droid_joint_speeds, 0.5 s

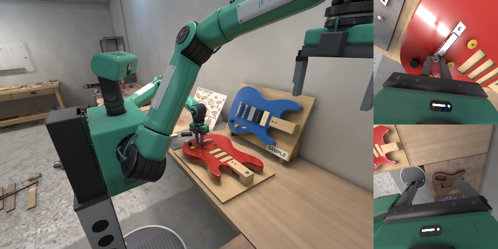R joints 146 -7 93 78 -145 -104 -77, 387 -569 543, 0 0 -100, 0 -100 0, 110. L joints 106 29 -111 114 -82 73 -73, 494 84 92, 0 1 -100, 44 -90 -1, 22. Torso joints 625. Base. Camera -19 -737 655, 42 81 -41, 87 -49 -6

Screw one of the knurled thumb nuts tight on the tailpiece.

[0.00, 0.00, 0.00, 0.00, 0.00, 0.00, 0.00, 0.00, 0.00, 0.01, 0.00, 0.00, 0.00, -0.01, 0.00, 1.00, 0.000, 0.000, 0.000, 0.000]
